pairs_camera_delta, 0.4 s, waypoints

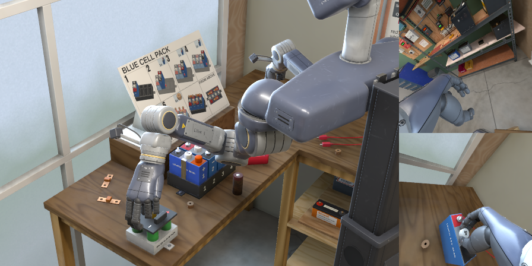R 274 -166 2117, -1 85 52, -3 -52 85, 14, tips 14 34 124, 25 61 125, 6 65 125, -10 41 58, -22 41 53. L -140 200 1309, -1 85 53, 26 -50 82, 34, tips 15 -22 124, 24 -71 125, 6 -72 125, -10 -40 66, -21 -39 60. Base. Camera 1085, 1 -85 -52

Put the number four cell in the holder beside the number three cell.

R: position x=+0 y=-9 z=-5 grip=-14 thumb thumb_x=+4 thumb_y=+24 thumb_z=-10 index index_x=-3 index_y=-11 index_z=-4 middle middle_x=+0 middle_y=-14 middle_z=-6 ring ring_x=-1 ring_y=+1 ring_z=-2 little little_x=+0 little_y=+1 little_z=-2 | L: position x=+0 y=+0 z=+0 rotation rx=+0.1 ry=+0.0 rz=-0.1 grip=-1 thumb thumb_x=+0 thumb_y=+0 thumb_z=+0 index index_x=+0 index_y=+0 index_z=+0 middle middle_x=+0 middle_y=+0 middle_z=+1 ring ring_x=+0 ring_y=+0 ring_z=+0 little little_x=-1 little_y=+0 little_z=-1 | base forward=+0 left=+0 turn_left=+0.0
